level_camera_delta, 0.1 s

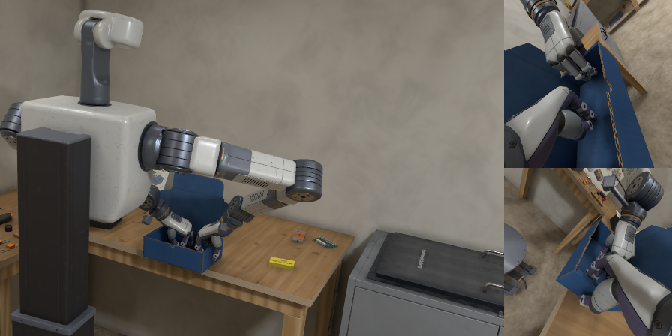R -70 742 1600, 3 99 12, -93 -2 38, 23, tips 15 28 124, 24 66 125, 6 66 125, -10 40 61, -22 40 58. L -169 762 1675, 9 98 20, -99 8 6, 0, tips 12 -42 122, 24 -46 124, 6 -52 125, -10 -42 60, -21 -40 54. Base. Camera 1630, 3 26 97, 99 -10 0

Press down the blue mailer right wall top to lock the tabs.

R502515498496500500501t500499500i500502500m500502500r499503515l501500501 L499508502500500501500t500498500i503496501m499501500r500500500l500500499 B500500500
